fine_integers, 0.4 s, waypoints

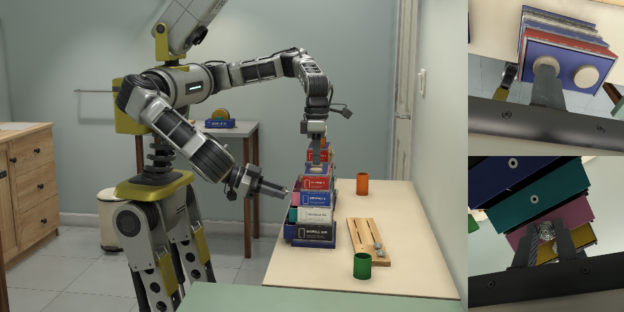R 376 -5 127, 91 25 -33, -17 95 26, 22. L 466 39 217, 1 -1 -100, 19 -98 1, 0. Base. Camera 813 -1464 577, -36 91 -22, 93 37 -2
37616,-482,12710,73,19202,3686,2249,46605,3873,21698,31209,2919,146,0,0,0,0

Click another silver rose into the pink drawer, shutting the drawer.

38757,-337,12587,97,19236,3694,50,46575,4041,20511,31271,2912,93,45,-6,-3,-1
